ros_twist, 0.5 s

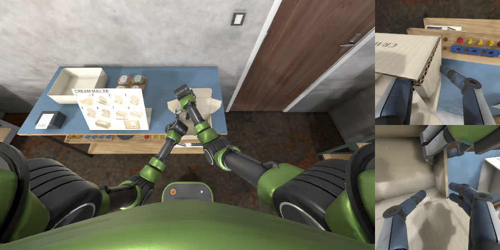R 576 33 909, -1 34 -94, -1 94 34, 44, tips 0 -31 146, 12 30 147, -12 30 146. L 511 67 826, 35 -21 -91, 10 98 -18, 6, tips 0 12 144, 12 -12 145, -12 -11 145. Base. Head 0 62. Camera 98 0 1696, 47 0 -88, 0 -100 0

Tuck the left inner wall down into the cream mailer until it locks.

right_twist: {linear: {x: 0.002, y: -0.002, z: -0.036}, angular: {x: 0.00, y: 0.00, z: 0.02}}
right_gripper: {position: 0.044}
right_thumb: {thumb_x: 0.000, thumb_y: 0.000, thumb_z: 0.000}
right_index: {index_x: 0.000, index_y: 0.000, index_z: 0.000}
right_middle: {middle_x: 0.000, middle_y: 0.000, middle_z: 0.000}
left_twist: {linear: {x: 0.000, y: 0.000, z: 0.000}, angular: {x: 0.00, y: 0.00, z: 0.00}}
left_gripper: {position: 0.000}
left_thumb: {thumb_x: 0.000, thumb_y: -0.002, thumb_z: -0.001}
left_index: {index_x: 0.000, index_y: 0.000, index_z: 0.002}
left_middle: {middle_x: 0.000, middle_y: 0.000, middle_z: 0.000}
cmd_vel: {linear: {x: 0.000, y: 0.000}, angular: {z: 0.000}}
head: {pan: 0.00, tilt: 0.00}
